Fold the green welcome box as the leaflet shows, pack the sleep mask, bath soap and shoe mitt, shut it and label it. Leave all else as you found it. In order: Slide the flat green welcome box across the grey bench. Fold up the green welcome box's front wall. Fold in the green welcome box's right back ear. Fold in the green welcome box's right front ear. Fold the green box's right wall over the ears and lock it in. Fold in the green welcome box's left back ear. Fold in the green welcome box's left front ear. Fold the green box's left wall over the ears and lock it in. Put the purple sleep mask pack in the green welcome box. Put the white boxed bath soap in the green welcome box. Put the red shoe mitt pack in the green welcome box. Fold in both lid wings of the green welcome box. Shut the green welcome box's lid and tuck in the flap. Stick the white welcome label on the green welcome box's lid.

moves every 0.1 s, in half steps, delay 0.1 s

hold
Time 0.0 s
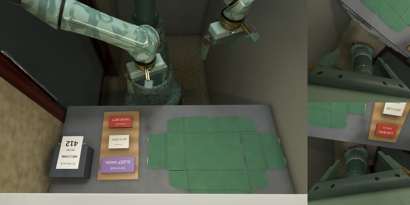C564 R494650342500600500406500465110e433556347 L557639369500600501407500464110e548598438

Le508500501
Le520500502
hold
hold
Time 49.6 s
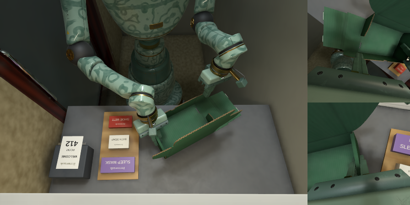C564 R503680296523587456411500454009e434634366 L549666342486597482414479454000e550644414

R502506504 L503542558508502503500e541524554
L502560524e539516538
L504562502e530508521
L507556489
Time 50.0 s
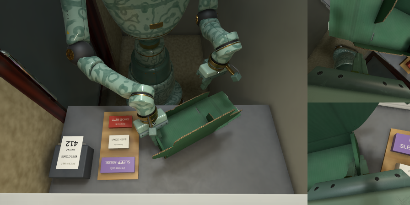C564 R503680296523587456411500454009e434634366 L550676353484598486414479454000e558650426

L517534467
L523512450
L513502441
L500498440
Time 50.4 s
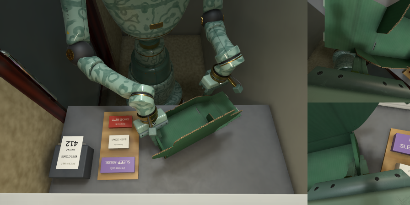C564 R503680296523587456411500454009e434634366 L554683345484598487414479454000e563648423

L479496442
L467496449
L454498460
L444498471
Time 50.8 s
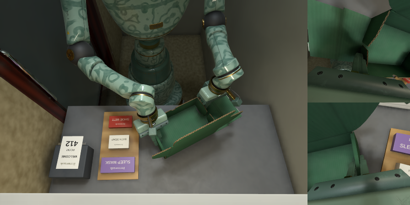C564 R503680296523587455411500454009e434634366 L549683333484598487414480454000e562642411

L443498491
L447500511
L464500519
L480500516
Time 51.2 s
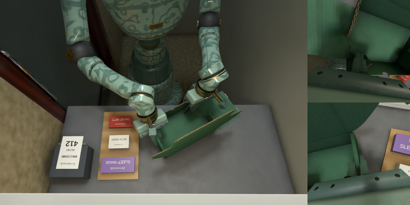C564 R503680296523587456412500453009e434634366 L537682332484598486414479454000e555641409

L493500509
L498500504
hold
hold
L507492495502500502500
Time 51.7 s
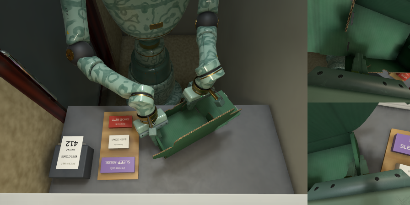C564 R503680296523587456412500453009e434634366 L535682333484598486414479454000e554642411

L513478487
L524454484
R502506502500502500500 L533434493500500498500
L543432518491498487500
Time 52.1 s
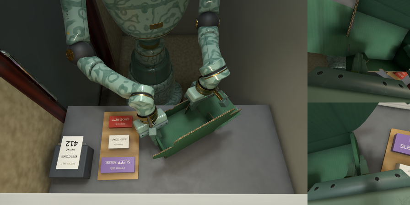C564 R503680296523587456412500453009e434634366 L538677331483598487414479454000e554640408

L548448547482496474500
L550474569475494464500
L551498581470494457500e549550603
L549520581464494456500e589540621
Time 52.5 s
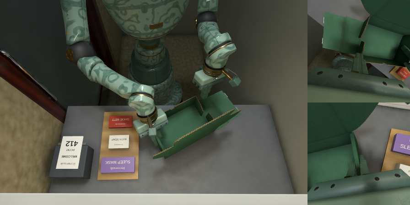C564 R503680296524587456412500453009e434634366 L548666340500597475412488453000e555646417

L548538573459494460500e613518625
L546556567457498466500
L541562556456500474500
L530550541463502483500
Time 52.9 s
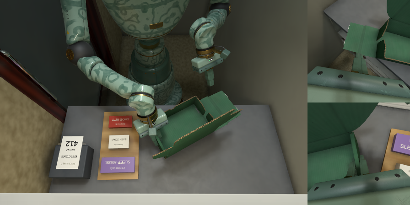C564 R503680296524587456412500453009e434633366 L559673356530580448413500451000e578650444

L520534528475502488500
L509518513489500493500
hold
L500500498500500500500
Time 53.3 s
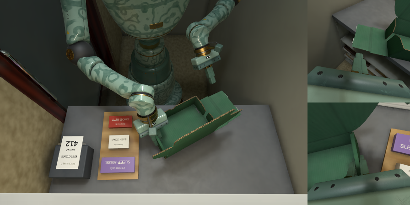C564 R503680296523586456411500453009e434634366 L563681363536565433412500452000e588647456

hold
hold
Le491504507
Le478510518
Le476510518
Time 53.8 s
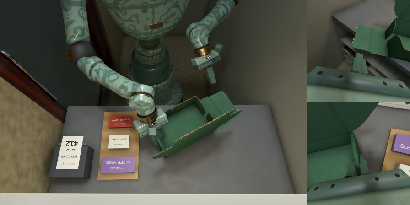C564 R503680296523586456411500454009e434634366 L563681363536565433412500452000e587647457

hold
hold
L500502500
L502512498498500500500
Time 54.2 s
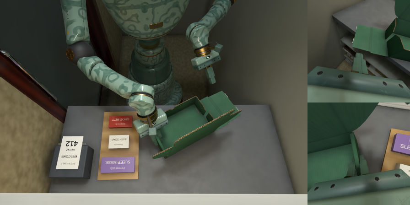C564 R503680296523586455411500454009e434634366 L563681363536565433412500452000e584648459

L503526492496500498500
L505548486492500495500
L506562482490500495500
L510556475492502495500
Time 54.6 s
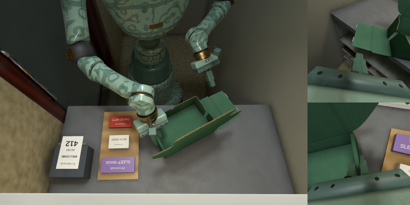C564 R503680296524586455411500454009e434634366 L564688361538562431412500452000e584648458

L515540469494502497500
L517510467
L515484473498502500500e516494479
L511458485500508500500
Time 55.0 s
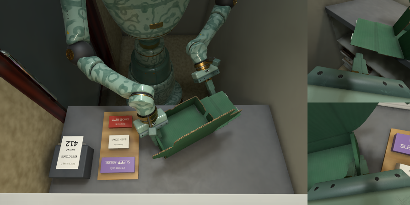C564 R503680296524586455411500454009e434634366 L567696355539558428412500453000e583649454

L506444497502514500500
L500436496502518500500
L495436491504522500500
L487436485506526503500e548470482
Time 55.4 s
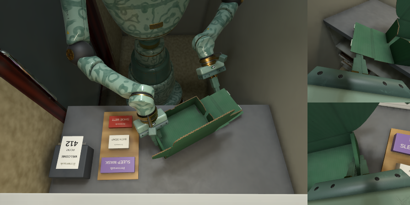C564 R503680296524586455411500454009e434634366 L569685353532558425408500461000e591645453

L482440480508526503500e545470472
L476444478510528501500e536472463
L472446473512528501500e528474456
L471452469512526503500e519478450
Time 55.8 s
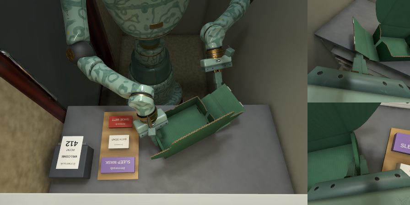C564 R503680296524586456411501455009e434634366 L565672349515563424402501480000e600639448

L467456467512524503500e509482445
L467464465510518501500e497486444
L465472465508514501500
L465476467508512501500
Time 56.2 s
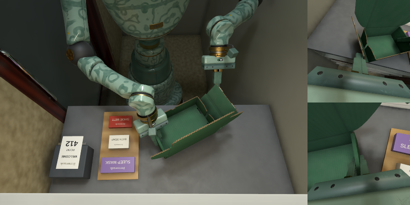C564 R503680296524586455411501454009e434634366 L558663342502570429400500498000e602635437

L467482469508510499500
L474486474506508501500
L484492482504504500510
L489498485504498500508
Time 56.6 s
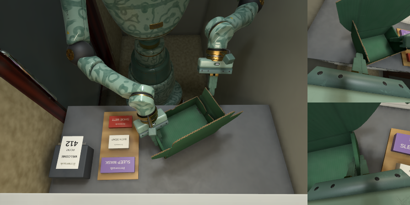C564 R503680296523586455411500454009e434634366 L551659335496574433400500506000e599634426

L492502483506492501520
L490506473512486501500
L485510466516480501515
L485518464516472499500
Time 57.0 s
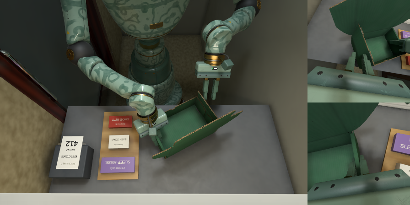C564 R503680296523586455411500454009e434634366 L549659331499578437400499500020e593634420

L487526471514468501512
L492534479512464503500
L495540486510462503505
L501534494508470501500
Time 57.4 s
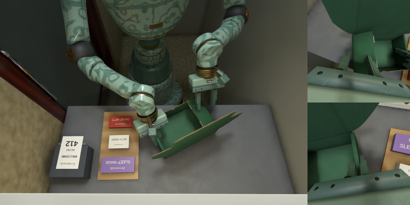C564 R503680296523586455411500454009e434634366 L547664325512585448403499477045e580636410

L504522498504478500500
L506518501502484500500
L506520499500488500497
L508530497500490500500
